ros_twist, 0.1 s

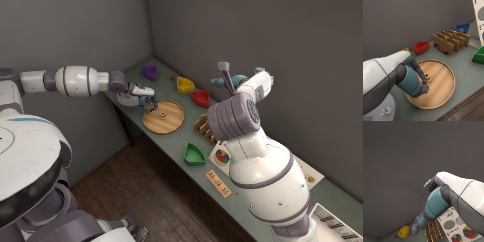R 610 -45 586, 41 74 -54, 88 -48 1, 119, tips 21 -14 152, 30 130 154, 6 130 154. L 536 379 111, -5 -28 -96, -99 15 0, 10, tips 21 -36 153, 23 -78 155, 9 -55 79. Base. Camera 173 -271 1024, 39 42 -82, 73 -68 -1

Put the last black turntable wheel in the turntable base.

right_twist: {linear: {x: 0.000, y: 0.000, z: 0.000}, angular: {x: 0.00, y: 0.00, z: 0.00}}
right_gripper: {position: 0.119}
right_thumb: {thumb_x: 0.000, thumb_y: 0.000, thumb_z: 0.000}
right_index: {index_x: 0.000, index_y: 0.000, index_z: 0.000}
right_middle: {middle_x: 0.000, middle_y: 0.000, middle_z: 0.000}
left_twist: {linear: {x: 0.005, y: 0.239, z: -0.021}, angular: {x: 0.09, y: 0.00, z: -0.01}}
left_gripper: {position: 0.000}
left_thumb: {thumb_x: 0.000, thumb_y: 0.000, thumb_z: 0.000}
left_index: {index_x: 0.000, index_y: 0.000, index_z: 0.000}
left_middle: {middle_x: 0.000, middle_y: 0.000, middle_z: 0.000}
cmd_vel: {linear: {x: 0.000, y: 0.000}, angular: {z: 0.00}}
